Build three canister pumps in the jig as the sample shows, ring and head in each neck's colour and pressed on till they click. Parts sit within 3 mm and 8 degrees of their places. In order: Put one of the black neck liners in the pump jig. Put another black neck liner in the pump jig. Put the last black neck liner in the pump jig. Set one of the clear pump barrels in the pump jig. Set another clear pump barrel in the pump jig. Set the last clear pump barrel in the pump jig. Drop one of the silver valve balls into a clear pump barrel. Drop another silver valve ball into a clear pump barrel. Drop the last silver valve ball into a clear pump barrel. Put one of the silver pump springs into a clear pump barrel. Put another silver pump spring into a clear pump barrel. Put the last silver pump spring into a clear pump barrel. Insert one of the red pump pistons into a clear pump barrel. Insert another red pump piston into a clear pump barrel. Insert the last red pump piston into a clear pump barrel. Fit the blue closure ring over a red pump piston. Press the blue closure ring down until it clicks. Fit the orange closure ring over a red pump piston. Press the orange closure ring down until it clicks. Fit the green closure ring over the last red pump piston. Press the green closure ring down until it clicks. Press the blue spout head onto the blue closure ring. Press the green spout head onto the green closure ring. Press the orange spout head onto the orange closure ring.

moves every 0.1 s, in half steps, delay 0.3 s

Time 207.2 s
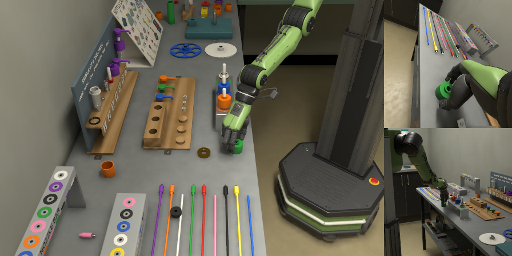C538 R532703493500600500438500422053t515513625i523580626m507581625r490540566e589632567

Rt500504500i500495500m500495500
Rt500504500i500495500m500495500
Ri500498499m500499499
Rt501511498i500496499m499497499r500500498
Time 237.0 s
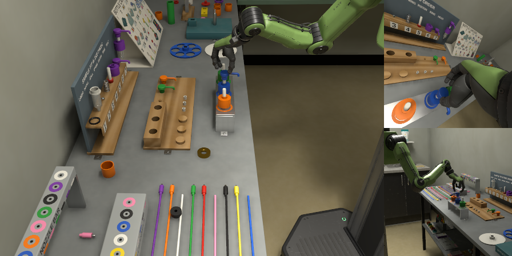C538 R524664550502600501434501575040t515519625i524574626m506574625r490541565e604643558

R444546575501516502500
R446554575501510502500
R447554572501506502500
R447556572
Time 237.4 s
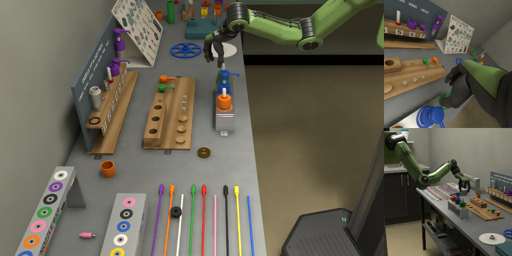C538 R515665561502600500449501586041t515519624i524574626m506575625r490541565e596639559

R446556575501498502500
R447558572502492504500
R451558568502488504500
R464554551501488502500
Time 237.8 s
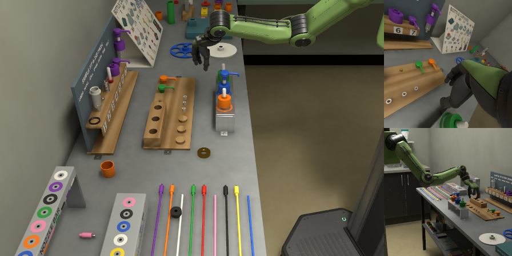C538 R503676576501600500453501588041t515519624i524574626m506575625r490541565e589636558

R478544534501488502500
R489528516
hold
hold
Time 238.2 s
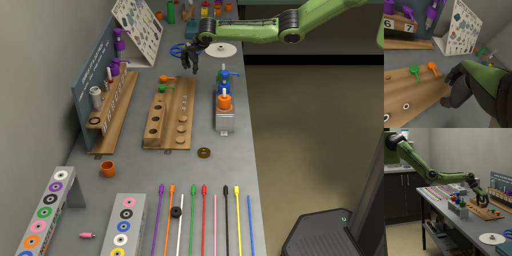C538 R494686588501600500449501586041t515519624i524574626m506575625r490541565e580631556

hold
hold
B501500500
B510500502
